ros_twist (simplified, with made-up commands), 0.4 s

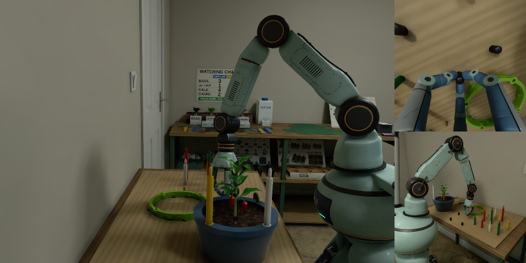R 381 -73 814, 1 17 -99, 82 56 10, 12, tips 0 -14 145, 12 6 145, -12 7 146. Base. Camera 458 1079 1257, 2 -98 -19, -100 -3 2

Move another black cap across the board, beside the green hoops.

twist: {linear: {x: -0.007, y: -0.003, z: -0.027}, angular: {x: -0.02, y: 0.00, z: 0.03}}
gripper: {position: 0.000}
thumb: {thumb_x: 0.000, thumb_y: 0.000, thumb_z: 0.000}
index: {index_x: 0.002, index_y: 0.001, index_z: 0.002}
middle: {middle_x: -0.001, middle_y: -0.003, middle_z: -0.002}
cmd_vel: {linear: {x: 0.000, y: 0.000}, angular: {z: 0.000}}
